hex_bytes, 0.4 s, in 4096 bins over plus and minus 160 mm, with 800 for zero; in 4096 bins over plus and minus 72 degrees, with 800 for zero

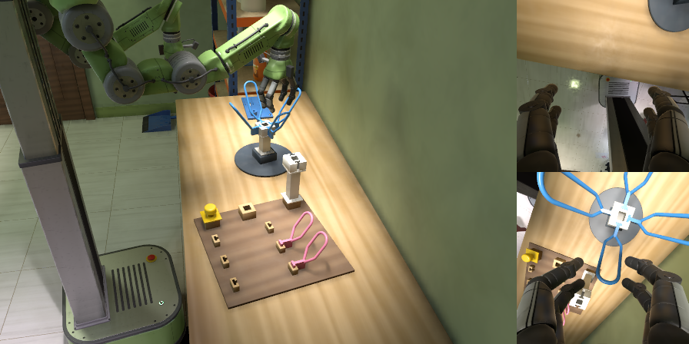R 67 653 1276, -3 100 -1, 71 3 70, 59, tips 19 -35 147, 18 40 147, -18 38 146, -18 -37 147. L -287 691 1517, 0 100 0, 33 0 -94, 126, tips 18 74 147, 18 -74 147, -18 -74 147, -18 74 147. Base. Camera 1737, 1 59 81, 100 -1 0

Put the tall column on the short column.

4885DD7B57EF7E349D7008007E08018007E280280081A8008007E98018018087FF800800800000800800800800800800800800800800800800800800800
